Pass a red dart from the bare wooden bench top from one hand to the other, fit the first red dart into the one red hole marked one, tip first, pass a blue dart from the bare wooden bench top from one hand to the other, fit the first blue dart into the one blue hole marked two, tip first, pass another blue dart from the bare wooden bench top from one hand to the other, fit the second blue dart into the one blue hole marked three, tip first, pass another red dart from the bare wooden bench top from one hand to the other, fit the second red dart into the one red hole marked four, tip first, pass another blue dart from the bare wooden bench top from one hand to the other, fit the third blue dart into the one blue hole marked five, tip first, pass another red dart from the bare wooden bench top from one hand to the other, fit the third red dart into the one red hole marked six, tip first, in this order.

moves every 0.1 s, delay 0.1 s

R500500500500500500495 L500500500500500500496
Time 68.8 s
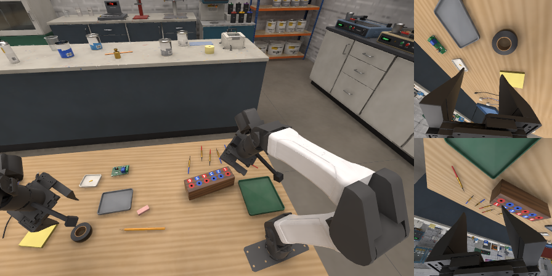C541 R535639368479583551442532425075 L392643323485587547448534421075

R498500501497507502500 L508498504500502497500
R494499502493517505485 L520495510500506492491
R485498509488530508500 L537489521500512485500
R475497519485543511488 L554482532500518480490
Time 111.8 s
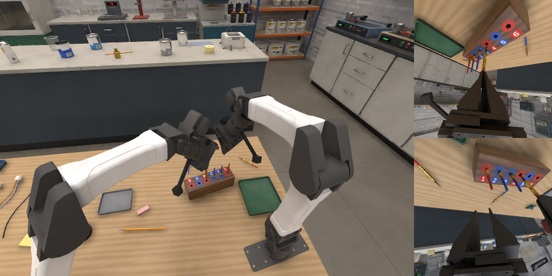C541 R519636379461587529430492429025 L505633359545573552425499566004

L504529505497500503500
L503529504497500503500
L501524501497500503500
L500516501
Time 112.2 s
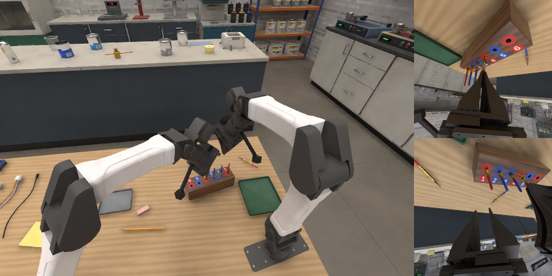C541 R519636379461587529430492429025 L505643359542577548425500566004

hold
hold
R501499500500500499500 L500503501500500500510
R501499500500501500500 L500500500
R504499500498504499500 L498497498499500500500
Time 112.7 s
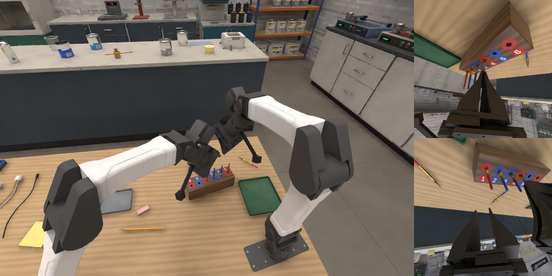C541 R519636379461587529430492429025 L505644359542577548425500566004

R507500500494510497500 L495493495499500501500
R507498507489523493500 L490485489497500502500
R504497517485536490500 L485475483497500503504
R489499530486548489500 L479464476498500502500
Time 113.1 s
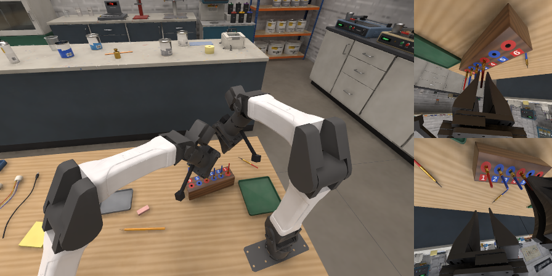C541 R519635380463588529426492433025 L504643359541578547425500566014

R473505537489554490500 L473458469499500501508
R453516532494553491500 L463460459
R438525523498549493500 L456466452499500501503
R428533512503543495500 L458476453
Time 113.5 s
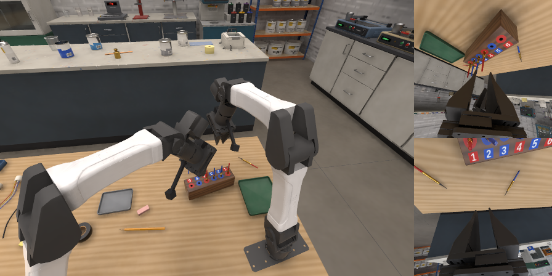C541 R511636391482593531406493467025 L499630352542577548425500566026

R425536504506536498500 L466486461
R433537498507527499500 L479494475
R445536498507518500500 L488499486
R465530499505511500500
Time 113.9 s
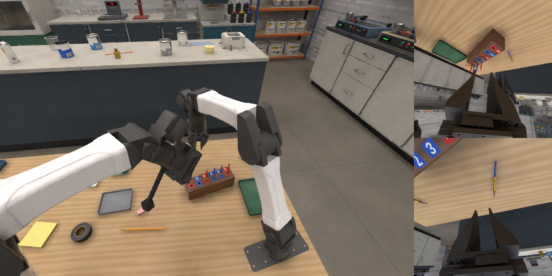C541 R488646392497594534400498496025 L488624340542577548425500566029

R483523501503506500500
R494514502
R499508503
hold
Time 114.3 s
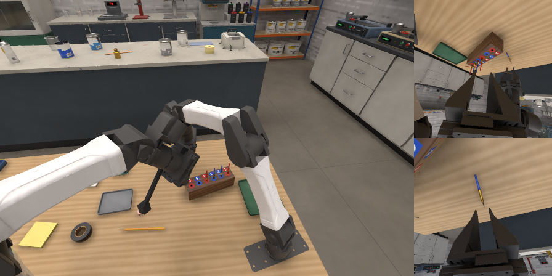C541 R480654390500593537400498504025 L487624338541578547425500566029

hold
hold
hold
R497507508502500501500
R495514512503499502500
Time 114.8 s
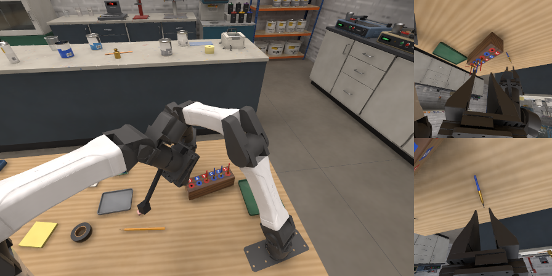C541 R480655390500593537400498504025 L487624338541578547425500566029

R495524513
R497530513502498501500
R498530511501498501500
R498526510500499501500
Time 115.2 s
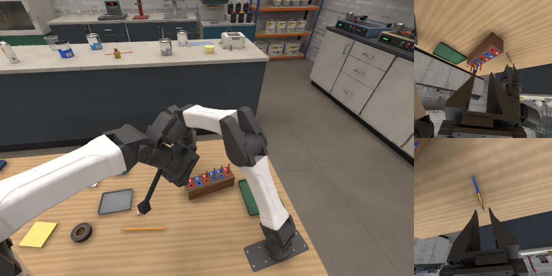C541 R480660392500593537400498504025 L487624338541578547425500566029

R499521506500499501500
R499517502499499500500
R500511500
hold
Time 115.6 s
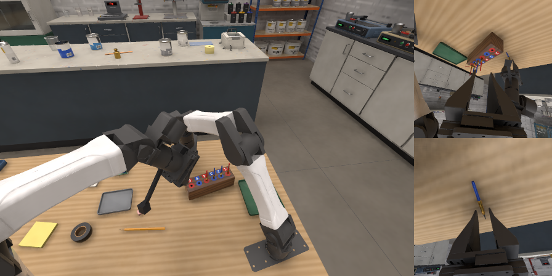C541 R481667394500593537400499504025 L487624338541578547425500566029

R499506501500499500475
hold
hold
R500505500
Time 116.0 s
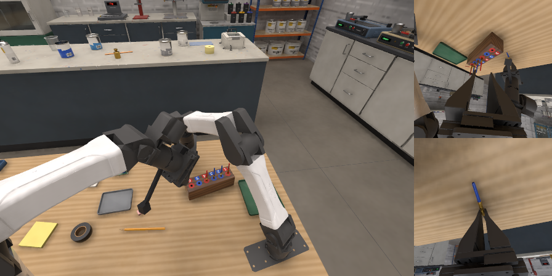C541 R480668394500593537400498504006 L487624338541578547425500566029

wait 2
R502494495498500499500 L500500499500500500500
R504482491496500498500 L501500499500500499500
R506467487494502499500 L502498500500499497500
R508455484491506502500 L503495502499496493500
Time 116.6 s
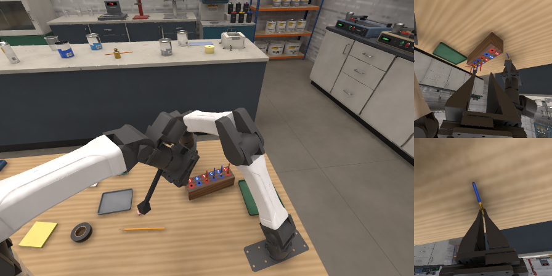C541 R480664394500593537400499504005 L487624338541578547425500566029

R512452484485514510500 L500489505496489485500
R516455485479522518500 L496484510492482477500
R523463487474532524500 L492479522489475471500
R525467487470538528500 L492476535487470468500
